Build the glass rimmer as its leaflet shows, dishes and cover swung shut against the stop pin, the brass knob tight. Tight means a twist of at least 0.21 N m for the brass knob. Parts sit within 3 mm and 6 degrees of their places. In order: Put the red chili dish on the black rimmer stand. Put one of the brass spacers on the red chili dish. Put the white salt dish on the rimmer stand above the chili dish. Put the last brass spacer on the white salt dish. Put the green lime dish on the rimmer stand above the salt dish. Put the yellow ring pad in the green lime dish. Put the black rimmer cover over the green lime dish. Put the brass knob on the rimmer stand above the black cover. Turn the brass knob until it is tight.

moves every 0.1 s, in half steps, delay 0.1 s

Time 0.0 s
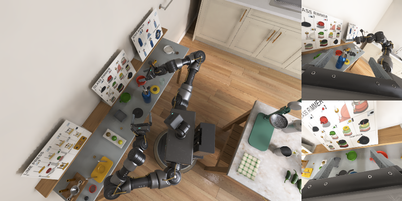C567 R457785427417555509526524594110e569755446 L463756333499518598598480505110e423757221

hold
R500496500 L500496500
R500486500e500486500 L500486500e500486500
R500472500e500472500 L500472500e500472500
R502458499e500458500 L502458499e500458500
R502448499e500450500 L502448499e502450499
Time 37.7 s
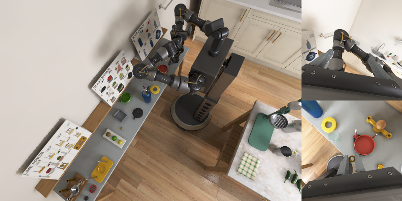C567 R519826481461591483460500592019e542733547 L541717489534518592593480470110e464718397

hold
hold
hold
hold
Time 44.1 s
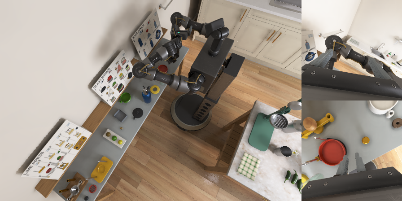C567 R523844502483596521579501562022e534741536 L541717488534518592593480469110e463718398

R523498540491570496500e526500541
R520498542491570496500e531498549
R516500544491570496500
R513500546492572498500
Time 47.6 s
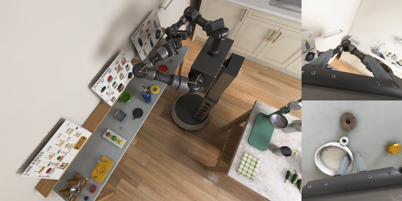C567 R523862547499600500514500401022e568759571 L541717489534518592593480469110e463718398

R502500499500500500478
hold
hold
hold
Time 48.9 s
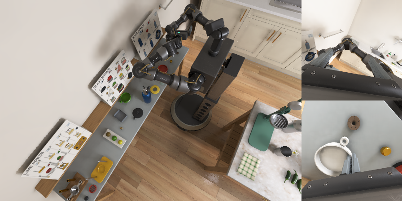C567 R523855547499600500535500406003e569753572 L541717489534518592593480469110e463718398

R499488498500442500500e491478496
R498490497500442500500e492482495
R498488497500442500500
R498490497500442500500
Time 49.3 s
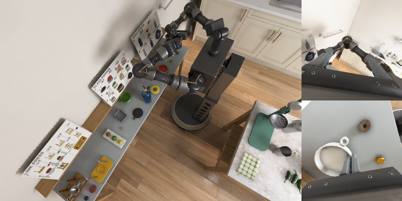C567 R523853547500600500568500427003e567749571 L541717489534518592593480469110e463718398

R497490495500442500500
R497490495500440500500
R498490497500442500500
R500492496500442500500
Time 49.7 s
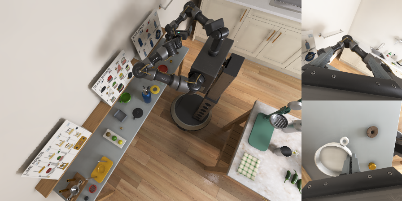C567 R522851546500600499591500458003e566746571 L541717489534518592593480469110e463718398

R498492494500442500500e491482494
R497490492500440500500e486476490
R496490493500440500500e495490496
R497490492500442500500
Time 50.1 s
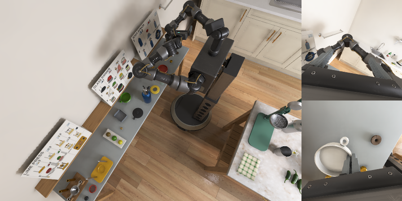C567 R522849545500600499600500496003e564743569 L541717489534518592593480469110e463718398

R498492494500442500500
R496486493501442502500
R497490492500442500500
R496492490500442500500
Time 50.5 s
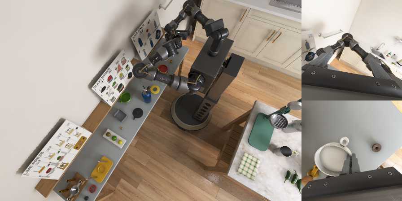C567 R521848544500600500594500535003e563741569 L541717489534518592593480469110e464718398

R495492489500440500500
R494490487500440500500e497504499
R497490488500442500500
R497490488500442500500
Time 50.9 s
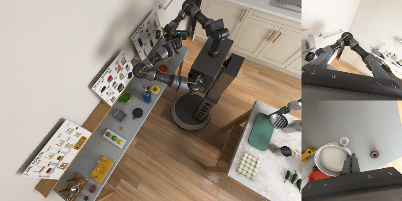C567 R520846542501600500573499569003e562740567 L541717489534518592593480469110e463718398

R496492486500442500500
R492490484500442500500
R491490482498444501500
R494492487498462501500
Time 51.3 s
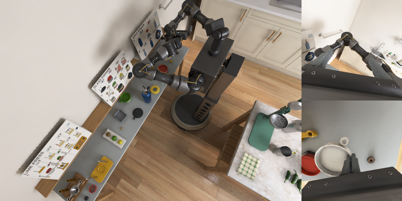C567 R519844539501600501541499591003e560739566 L541717489534518592593480469110e463718398

hold
hold
hold
hold
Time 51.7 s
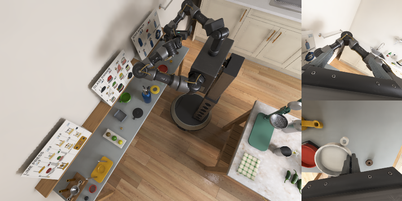C567 R519843538500600500525500597003e559737565 L541717489534518592593480469110e463718398

R496496490500478500500
R493492481500456500500
R490490473500442500500
R488490470500442500500
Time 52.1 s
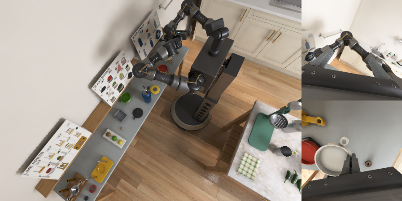C567 R518843536500600500513500599003e558737564 L541717489534518592593480469110e463718398

R488488465500442500500e483498485
R486488464500442500500
R486488459500440500500
R483488454500440500500
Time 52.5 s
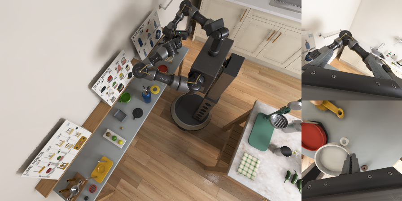C567 R516841530501600500474500597003e554736561 L541717489534518592593480469110e463718398

R483488447500442500500
R481488443500442500500
R480488442500442500500
R477488441499442498500
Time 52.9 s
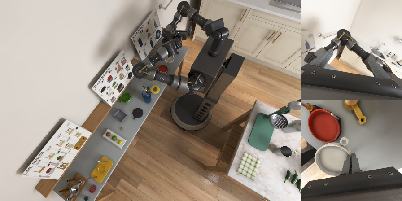C567 R512839520500600501439499579003e548733554 L541717489534518592593480469110e463718398

R476490439499442498500
R475490438500442500500
R476492435500442500500
R474490436498442501500e466486443
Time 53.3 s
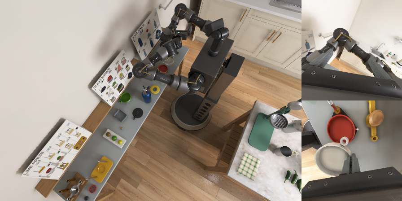C567 R508837509501600501413500550003e541731545 L541717489534518592593480469110e463718398

R474492441498444501500e470482441
R477492446500450500500e474488448
R481496455500460500500e479494456
R486494466500470500500
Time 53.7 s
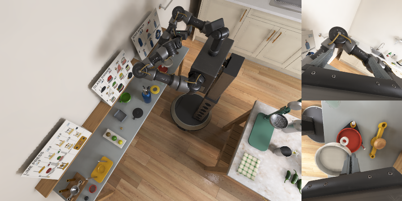C567 R503836497500600501401500515003e535728534 L541717489534518592593480469110e463718398

R493498481500482500500
R497498492
hold
hold
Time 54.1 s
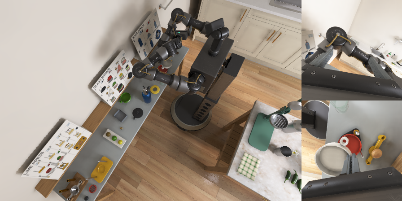C567 R501835493500600501400500500003e533727529 L541717488534518592593480469110e463718398

hold
hold
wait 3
R482500497
R462498493
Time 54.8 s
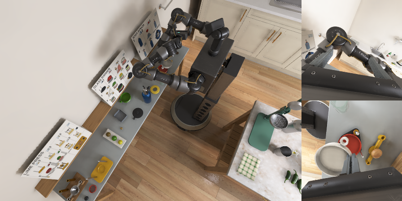C567 R501835493500600501400500500003e533727529 L541717489534518592593480469110e463718398

R453498489
R458500489
R470502493
R482502497
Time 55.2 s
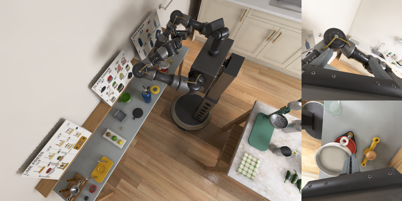C567 R493835491500600501400500500003e531729524 L541717489534518592593480469110e463718398

R493508500
R497518499
R500524500
R502528499e497532507
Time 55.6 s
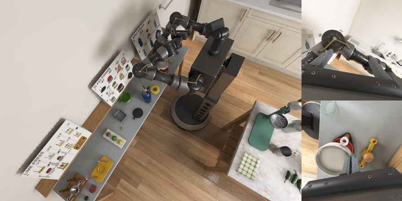C567 R491837491500600501400500500003e530731523 L541717489534518592593480469110e463718398

R502534499e498544511
R500542500e496546505
R500548500
R500550500
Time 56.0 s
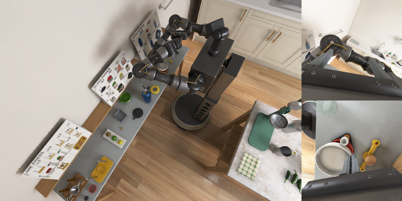C567 R491843491500600501400500500003e529738524 L541717489534518592593480469110e463718398

R497544499500496500500
R494534499500490500500e495532496
R494522499500488500500e497528499
R497514499e499524503
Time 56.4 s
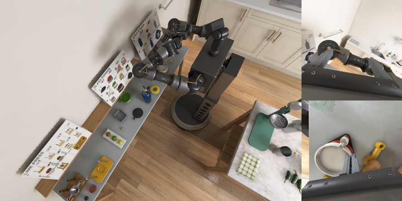C567 R491852491500600501400500498003e528745522 L541717488534518592593480469110e463718398

R500508500
hold
hold
R500500500500498500500
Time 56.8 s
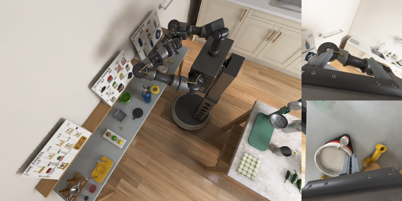C567 R490854491500600501400500494003e529748522 L541717489534518592593480469110e463718398

hold
hold
hold
R500502500500500500514 L467504497500500500460
R500498500500500500512 L432510493500500500460
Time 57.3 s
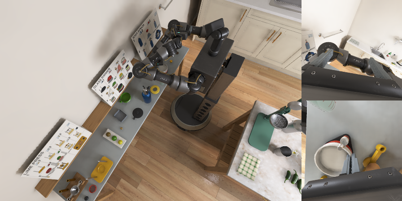C567 R490854491500600501400500493003e529748522 L541717489534518592593480469110e463718398

R500482500 L392520483500500500460
R501460497498502501500 L374528473500500500460
R514440489488512500500 L373538457500498500460
R536428478476522499500 L381546447500496500464
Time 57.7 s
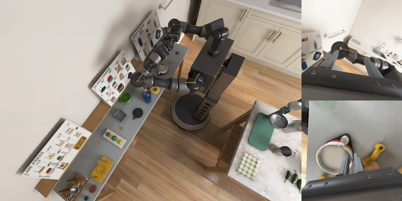C567 R490850491500600500400500494015e529745523 L524721486534519592593480469072e458733385

R556420469462532500500 L391556436498494501500
R569422463457538503500 L400564428497494502500
R569430463457538506500 L408570421497492502500e532556366
R564442462461534506500 L412576416497490502500e543546366
